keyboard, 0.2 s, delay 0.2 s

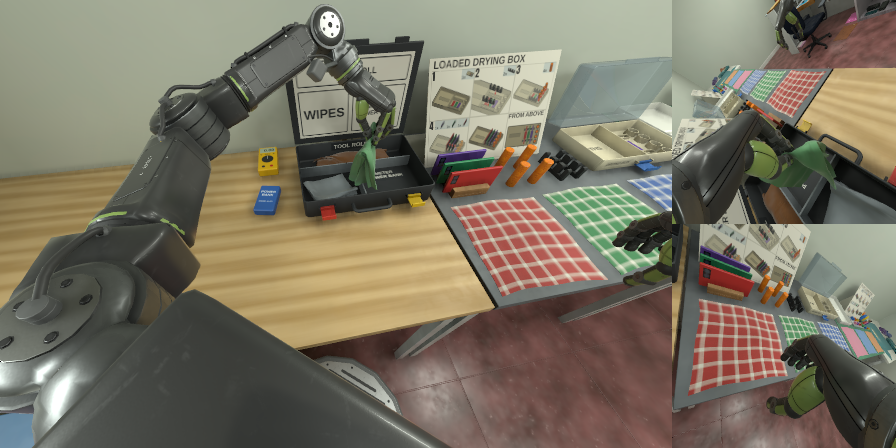R 482 344 192, 1 100 3, 48 -3 88, 60, tips 15 9 124, 21 85 125, 4 84 125, -13 85 122, -28 86 109. L 88 315 497, 8 100 -1, -95 9 29, 0, tips 13 -38 124, 22 -50 126, 4 -51 125, -13 -47 122, -28 -49 109. Base. Head 28 52. Camera 506, 0 79 61, 100 0 0

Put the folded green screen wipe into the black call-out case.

L> d5 f2 w8 q7 l2
